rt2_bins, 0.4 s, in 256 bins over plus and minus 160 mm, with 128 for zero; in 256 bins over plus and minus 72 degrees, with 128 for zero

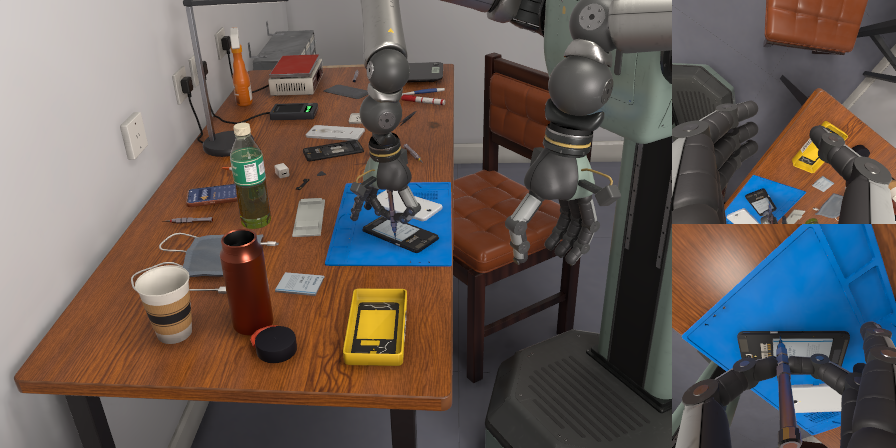R 480 -141 58, -8 -4 -100, 43 -90 0, 5, tips 0 -13 129, 23 81 144, 0 10 131, -23 81 144. L 472 292 216, 18 0 -98, 98 -1 18, 52, tips 0 36 145, 23 -34 146, 0 -34 146, -23 -34 146. Base. Camera 1056 971 770, -33 -80 -49, -90 42 -8

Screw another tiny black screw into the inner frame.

0 125 129 128 128 128 44 255 128 128 128 128 128 128 128 128 128 128 128 128 128 128 128 128 128 128 149 128 128 128 128 128 128 128 128 128 128 128 128 128 128 128
